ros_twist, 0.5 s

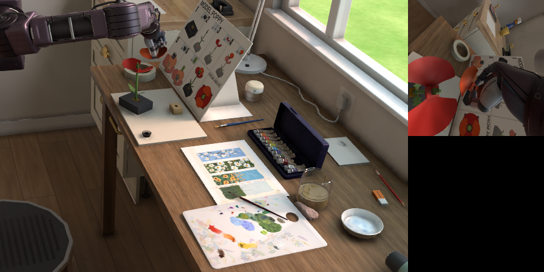R 533 -16 170, 28 -14 -95, 34 94 -3, 6, tips 15 25 90, 15 51 92, 6 37 56, -8 35 50, -18 34 45. Base. Camera -87 -1754 992, 37 78 -51, 92 -37 10

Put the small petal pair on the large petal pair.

twist: {linear: {x: -0.076, y: -0.026, z: 0.040}, angular: {x: 0.00, y: 0.00, z: 0.74}}
gripper: {position: 0.000}
thumb: {thumb_x: 0.000, thumb_y: 0.000, thumb_z: 0.000}
index: {index_x: 0.000, index_y: 0.000, index_z: 0.000}
middle: {middle_x: 0.000, middle_y: 0.000, middle_z: -0.002}
ring: {ring_x: 0.000, ring_y: 0.001, ring_z: -0.002}
little: {little_x: 0.000, little_y: 0.000, little_z: 0.000}
cmd_vel: {linear: {x: 0.000, y: 0.000}, angular: {z: 0.000}}
